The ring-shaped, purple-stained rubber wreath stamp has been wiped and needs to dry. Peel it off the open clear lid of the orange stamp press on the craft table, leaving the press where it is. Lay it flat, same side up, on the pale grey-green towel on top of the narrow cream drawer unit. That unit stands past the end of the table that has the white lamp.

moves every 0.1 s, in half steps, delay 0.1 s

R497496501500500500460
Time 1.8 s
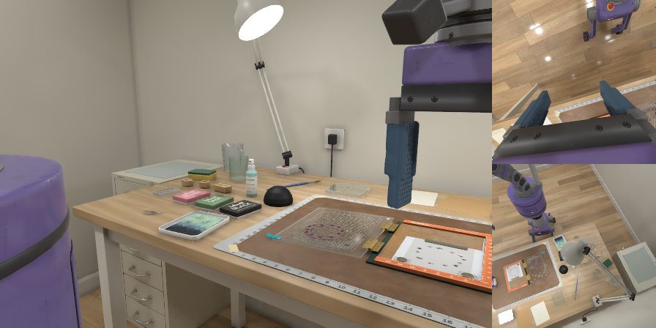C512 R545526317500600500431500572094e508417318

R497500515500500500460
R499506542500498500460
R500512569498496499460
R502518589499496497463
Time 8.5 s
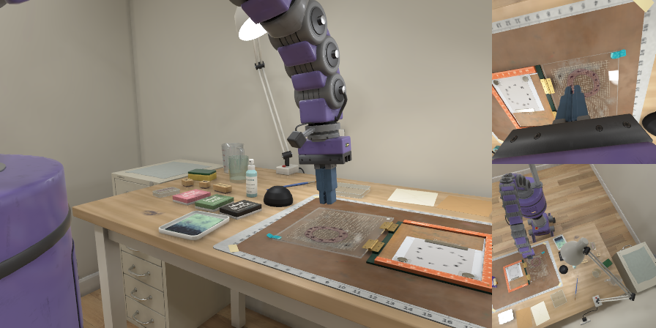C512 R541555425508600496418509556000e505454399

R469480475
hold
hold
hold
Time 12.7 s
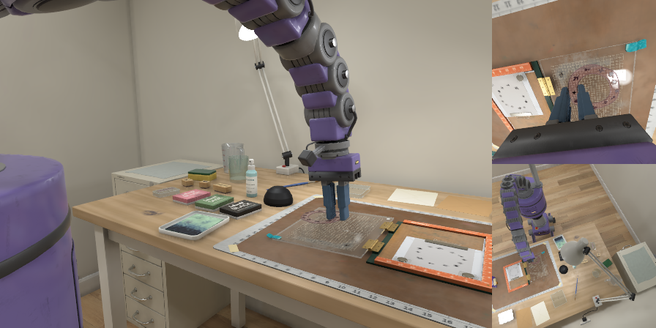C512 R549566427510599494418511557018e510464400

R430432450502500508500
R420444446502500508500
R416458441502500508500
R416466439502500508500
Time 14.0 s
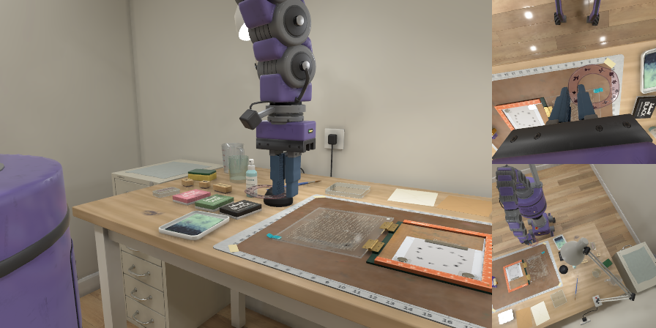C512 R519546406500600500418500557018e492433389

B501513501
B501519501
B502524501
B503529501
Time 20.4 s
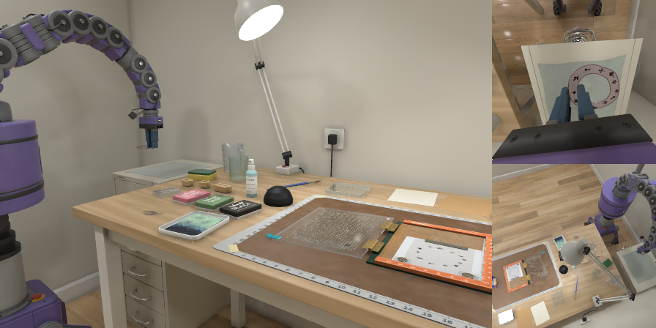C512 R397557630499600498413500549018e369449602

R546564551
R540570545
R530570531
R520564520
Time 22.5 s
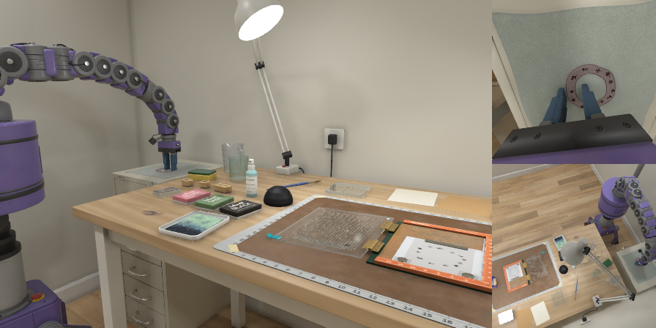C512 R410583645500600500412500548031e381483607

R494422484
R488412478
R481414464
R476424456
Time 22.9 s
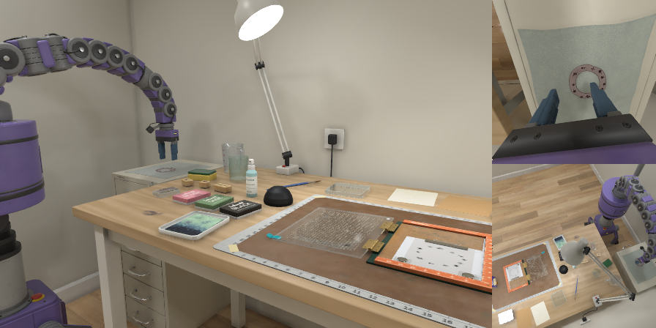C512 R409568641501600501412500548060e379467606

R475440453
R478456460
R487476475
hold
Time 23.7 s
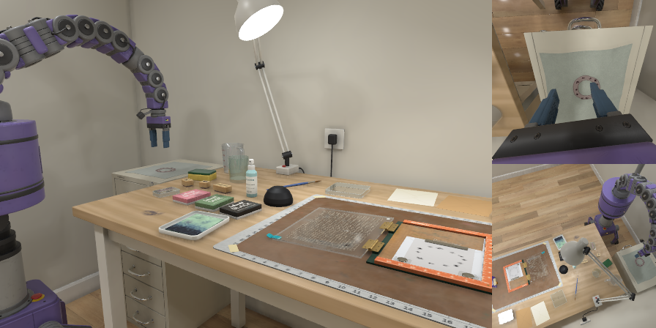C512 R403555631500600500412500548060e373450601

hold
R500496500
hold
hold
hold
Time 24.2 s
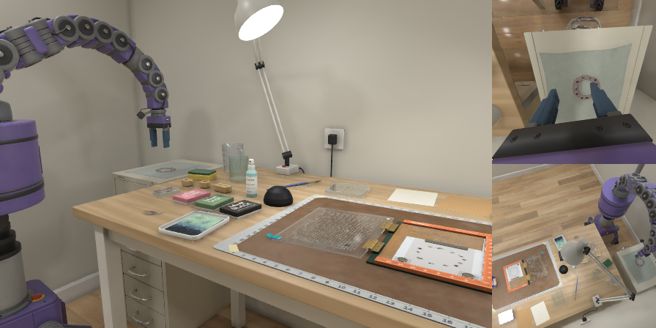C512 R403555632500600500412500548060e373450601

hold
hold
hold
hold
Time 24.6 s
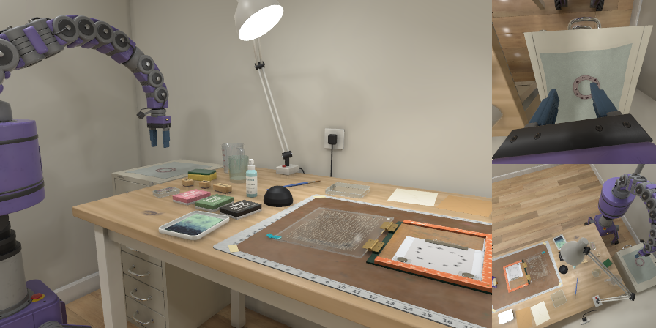C512 R403555632500600500412500548060e373450601

hold
hold
hold
hold
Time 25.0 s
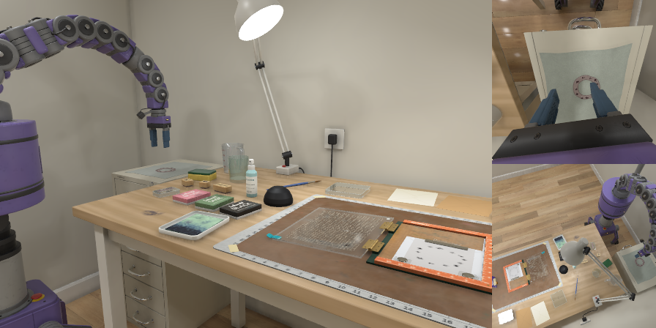C512 R403555632500600500412500548060e373450601

done
